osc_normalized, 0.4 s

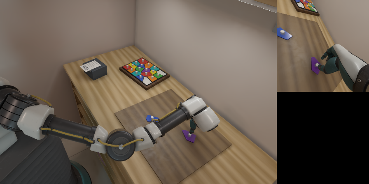R 457 -690 68, 0 1 -100, 98 17 0, 10, tips 15 29 125, 15 65 126, 6 43 74, -10 40 66, -21 39 60. Base. Camera -132 -674 772, 67 31 -68, 45 -89 4

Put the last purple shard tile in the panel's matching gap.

[-0.005, -0.016, -0.082, 0.000, 0.000, 0.000, 0.78, 0.000, 0.000, 0.000, 0.000, 0.000, 0.000, 0.000, 0.000, 0.000, 0.000, 0.000, 0.000, 0.000, 0.000, 0.000, 0.000, 0.000, 0.000]
